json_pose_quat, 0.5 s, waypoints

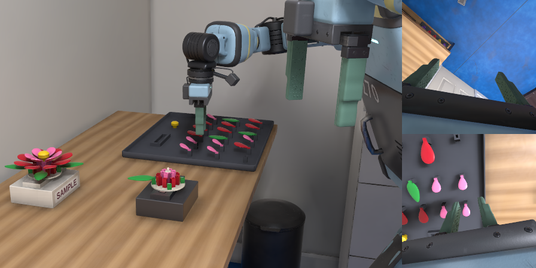R 435 -325 91, -1 1 -100, 14 99 1, 35. L 321 345 331, 1 0 -100, -25 97 0, 110. Base. Camera 475 902 470, -3 -95 -31, -100 3 2
{"right": {"position": [0.435, -0.325, 0.091], "rotation": [0.008, -0.073, -0.997, -0.006], "gripper": 0.035}, "left": {"position": [0.321, 0.345, 0.331], "rotation": [0.005, -0.125, 0.992, 0.001], "gripper": 0.110}, "base": [0.000, 0.000, 0.000]}

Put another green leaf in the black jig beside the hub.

{"right": {"position": [0.379, -0.449, 0.059], "rotation": [0.022, -0.141, -0.990, -0.003]}, "left": {"rotation": [0.004, -0.125, 0.992, 0.001]}}
